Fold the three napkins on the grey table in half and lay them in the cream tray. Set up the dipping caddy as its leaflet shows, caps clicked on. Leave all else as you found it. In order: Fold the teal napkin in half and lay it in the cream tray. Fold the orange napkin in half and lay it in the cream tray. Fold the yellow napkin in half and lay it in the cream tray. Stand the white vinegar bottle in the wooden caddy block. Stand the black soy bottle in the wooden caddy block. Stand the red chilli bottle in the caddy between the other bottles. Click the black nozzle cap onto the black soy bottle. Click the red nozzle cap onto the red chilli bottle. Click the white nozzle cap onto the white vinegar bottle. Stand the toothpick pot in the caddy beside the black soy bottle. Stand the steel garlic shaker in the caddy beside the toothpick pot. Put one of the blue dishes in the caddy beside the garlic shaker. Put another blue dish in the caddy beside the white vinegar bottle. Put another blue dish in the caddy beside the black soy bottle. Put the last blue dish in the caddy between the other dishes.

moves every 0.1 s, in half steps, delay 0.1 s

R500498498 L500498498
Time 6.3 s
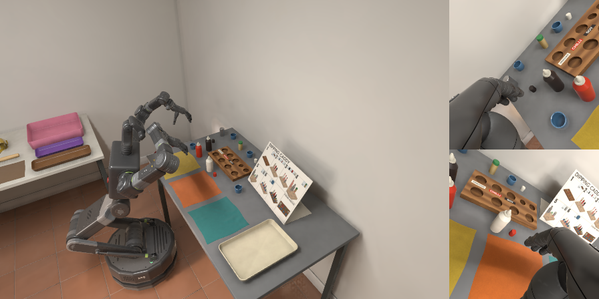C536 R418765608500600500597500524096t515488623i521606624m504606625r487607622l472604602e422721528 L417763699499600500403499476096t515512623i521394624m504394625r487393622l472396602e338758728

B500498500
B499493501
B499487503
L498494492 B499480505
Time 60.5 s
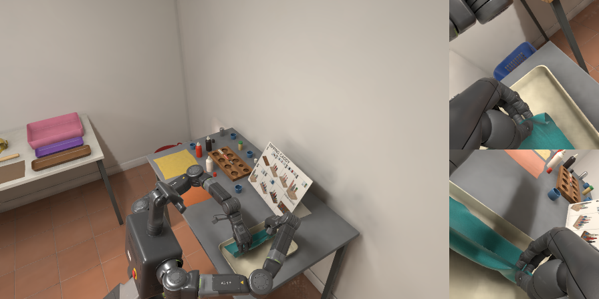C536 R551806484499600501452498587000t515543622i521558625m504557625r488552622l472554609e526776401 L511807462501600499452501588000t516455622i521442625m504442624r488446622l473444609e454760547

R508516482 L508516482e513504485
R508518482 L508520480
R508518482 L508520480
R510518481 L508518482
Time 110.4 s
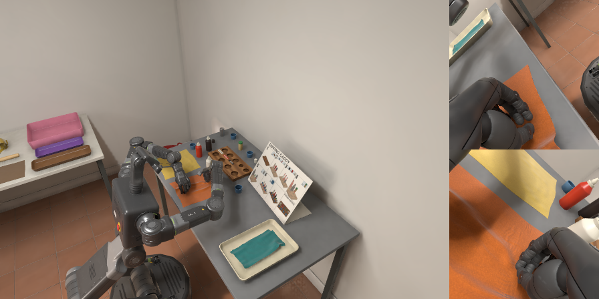C536 R464820602500600501452499587000t516548620i521557624m504556624r487555622l472557609e479780505 L424820580500600499452501587000t516455621i521444624m504442624r487445622l472443610e348773641

Lt501494498
Rt501504499i499494498m500499500r500499500l500499500 Lt500509504i500499501m500500502r500498500l500498500
Lt500505502i500499500m500498501r500501500l500501500
Lt500508503i500498501m500499501r500498500l500498500
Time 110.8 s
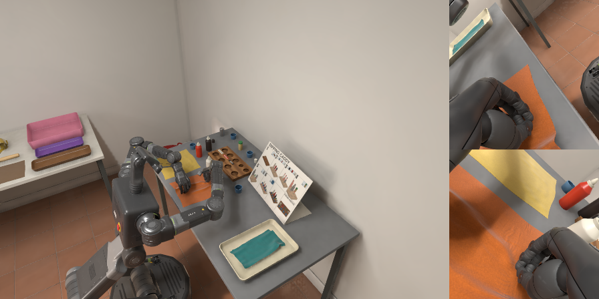C536 R464820602500600501452499587000t516549620i521557624m504556624r487555622l472557609e479780505 L424820580500600499451501587000t515457623i521444624m504444624r487444622l472442610e348773641

Rt501505498i500493498m500499499r500499500 Lt500499501i500502501m500504501r500504500l500504500
Rl500499500 Li500502501m500503501r500505500l500506500
Rm500499500 Li500503501m500504501
Lt500496500i500505500m500500499r500506500l501505499
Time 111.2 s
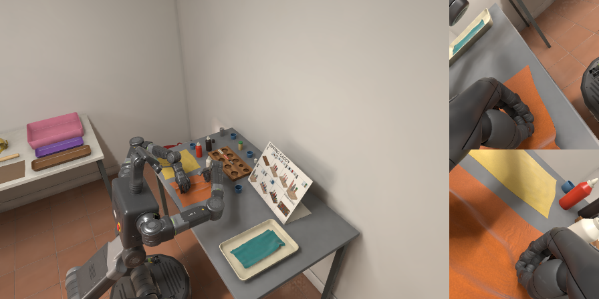C536 R464820602500600501452499588000t516549620i521557625m504556623r487554622l472556609e479780505 L424820580500600499451501587000t515458624i521446626m504445626r487449622l472448610e348773641

Lt500495500i500505499
Li500507499m500499500l500502500
Rm500499499r500499500 Lt500496499i500504499m500501500
Lt501491496i499508497m500503499
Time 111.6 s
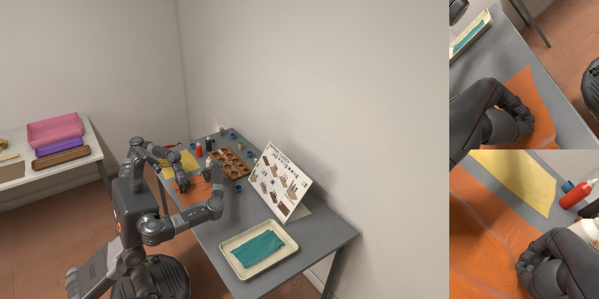C536 R464820602500600501452499588000t516549620i521557625m504555624r487554622l472555609e479780505 L424819580500600499451501587000t515457625i522447626m504445625r487453622l472451609e348773641

Lt501485493i498511496m501505498
Rm500499500 Lt502482492i498513495m501505498
Lt502484493
Li499512495m500503499
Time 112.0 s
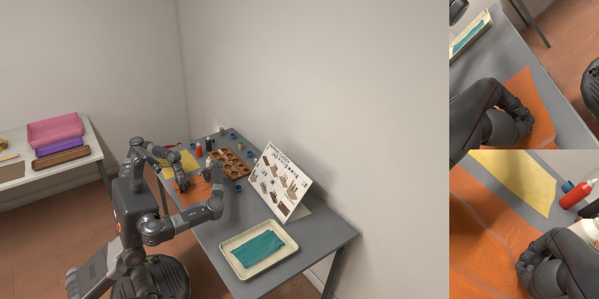C536 R464820602500600501452499588000t516549620i521557625m504555624r487553622l472555609e479780505 L424820580500600499452501587000t514455624i521448626m505448624r487453622l472451609e348773641

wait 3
Lt503485494
hold
hold
R499496496 L500496500
R499490496 L500490500
R499482496t500501500i500495499m500501500r500502500l500501500 L500482500t503491496i500508497m500500499r500497500l500497500
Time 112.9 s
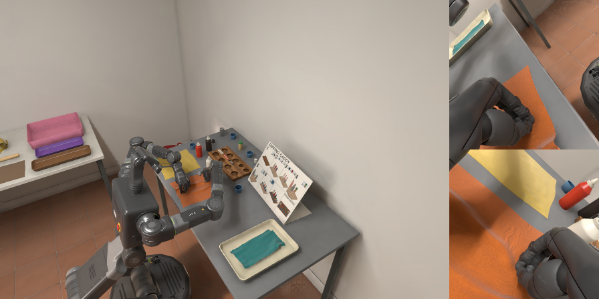C536 R464820602500600500452500588000t516549620i521556625m504555624r487553622l472555609e479780505 L424819580500600499452501587000t514454624i521448626m504448624r487453622l472451609e348773641

R499476496t500491503i499500500m500503501r500505500l500505500 L500476498t502499499i500503498m500499500r500494500l500495500
R499478496t500484504i500505500m500507501r500508500l500506500 L497480497t501511501i500491501m500493501r500489500l499488501
R499486496t500487503i500503500m500504501r500506500l501506500 L499486496t501506501i499498499m500498501r500494500l500495500
R499492496t500487502i500508501m500507501r500508500l500508500 L500492498t501510501i500493500m500494501r500492500l500493500
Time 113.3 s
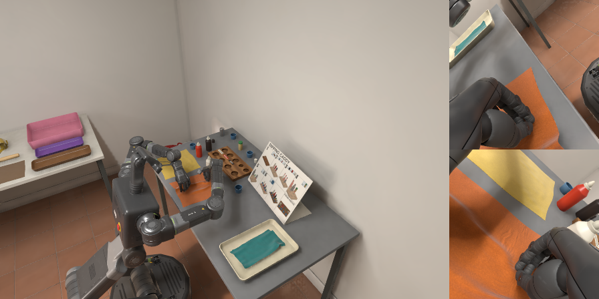C536 R465816601500600500452500587006t515538623i521559625m504560625r487559622l472560609e479778505 L424816580500600499451501587001t515460624i521444626m504444625r487445622l472443610e348772641

R501494496t500495501i500503501m500502501r500503500l500504500 Lt500503500i500499499m500499500r500497500l501498499e498492500
R501494496t500493500i500507500m500506500r500507500l500507500 L500494498t500508500i500493500m500493500r500492500l500493500
R501494496t500498500i500501500m500501500r500502500l500501500 L500492498500500498500t500502500i500498500m500498500r500498500l500497500
R499494494t500493500i500506500m500506500r500506500l500506500 L499492496t500507500i500494500m500494500r500494500l500493500
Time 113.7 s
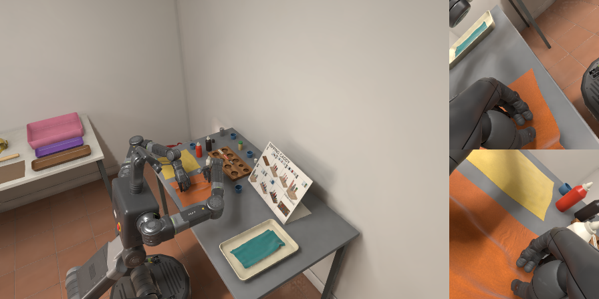C536 R465815601500600500452500587018t515530624i521564626m504564626r487564622l472567609e479778505 L424815580500600499451501587010t515466624i521441625m504441625r487440622l472439609e348770641

R499492496t500498500i500502500m500502500r500501500l500502500 L500494498t500502500i500498500m500498500r500498500l500497500
R499492496t500493500i500507500m500507500r500507500l500507500 L500494498t500507500i500493500m500493500r500493500l500493500
R501492496t500499500i500501500m500502500r500501500l500501500 L500492498t500502500i500498500m500498500r500498500l500498500
Rt500494500i500506500m500506500r500506500l500506500 Lt500507500i500493500m500494500r500494500l500494500
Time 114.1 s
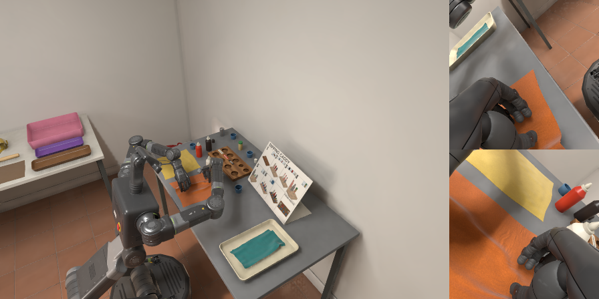C536 R465814601500600500451500587031t515524624i521570625m504570625r487571622l472573610e479777504 L424814580501600499452501587024t515472624i521434625m504434625r487433622l472431609e348770641

R501492496t500498500i500502500m500502500r500501500l500502500 L500492498t500502500i500498500m500498500r500498500l500498500
R499492496t500493500i500507500m500507500r500507500l501507500 L500494498t500507500i500493500m500493500r500493500l500493500
R499492496t500498500i500501500m500501500r500502500l501501500 L500492498498500500500t500502500i500499500m500498500r500498500l500498500
R501494496t500493500i500506500m500506500r500506500l500506500 L499494496t500507500i500494500m500494500r500494500l500493500
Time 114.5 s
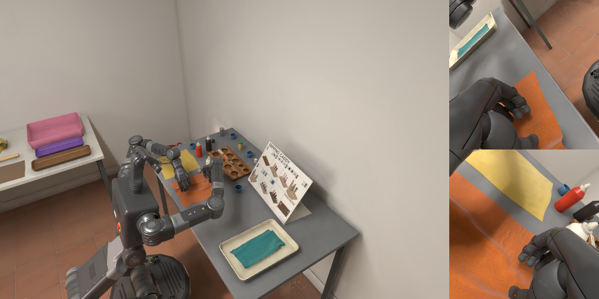C536 R465813600500600500451500587041t515519624i521575626m504576626r487576622l472578610e480777504 L424813580501600499451501587034t515478624i521428625m504428625r487428622l472426610e348770641

R501492496t500498500i500501500m500501500r500501500l500501500 L500492498t500502500i500498500m500498500r500499500l500498500
R501492496t500493500i500507500m500507500r500507500l500506500 Lt500507500i500493500m500493500r500493500l501494500
R499492496t500494500i500507500m500506500r500507500l500505500 L500492498t500510500i500490500m500490500r500489500l501490500
Ri500506500l500505499 Lt500512500i500488500m500488500r500488500l500489499
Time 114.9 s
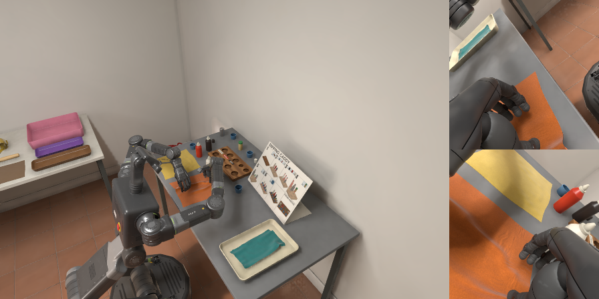C536 R465812600500600500451500587048t515515624i521578626m504579626r487579622l472581610e480777504 L424812580501600498451502587042t515482624i521425625m504424625r487424622l472422610e347770641

Rl500503499 Ll500493499
hold
Rl500501500
hold
